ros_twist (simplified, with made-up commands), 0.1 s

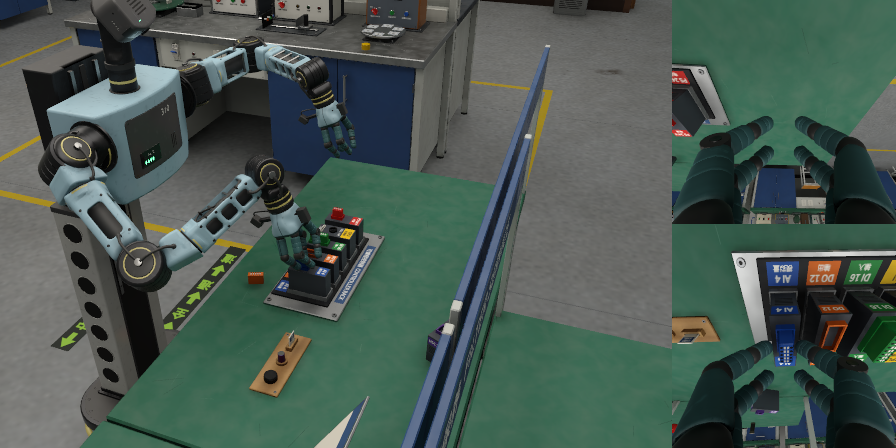R 533 -83 110, 39 3 -92, -1 100 3, 23, tips 18 -19 131, 19 20 131, -19 19 131, -19 -19 131. L 454 362 161, 41 2 -91, -5 100 0, 21, tips 19 19 131, 19 -19 131, -19 -19 131, -19 19 131. Base. Camera 1017 -1133 939, -31 78 -54, 93 36 -1

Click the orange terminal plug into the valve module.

right_twist: {linear: {x: -0.029, y: -0.001, z: 0.100}, angular: {x: 0.00, y: 0.00, z: 0.00}}
right_gripper: {position: 0.024}
right_thumb: {thumb_x: 0.000, thumb_y: -0.021, thumb_z: 0.000}
right_index: {index_x: 0.000, index_y: 0.011, index_z: -0.001}
right_middle: {middle_x: 0.000, middle_y: 0.018, middle_z: 0.000}
right_ring: {ring_x: 0.000, ring_y: -0.019, ring_z: 0.001}
left_twist: {linear: {x: 0.000, y: 0.000, z: 0.000}, angular: {x: 0.00, y: 0.00, z: 0.00}}
left_gripper: {position: 0.021}
left_thumb: {thumb_x: 0.000, thumb_y: 0.000, thumb_z: 0.000}
left_index: {index_x: 0.000, index_y: 0.000, index_z: 0.000}
left_middle: {middle_x: 0.000, middle_y: 0.000, middle_z: 0.000}
left_ring: {ring_x: 0.000, ring_y: 0.000, ring_z: 0.000}
cmd_vel: {linear: {x: 0.000, y: 0.000}, angular: {z: 0.00}}
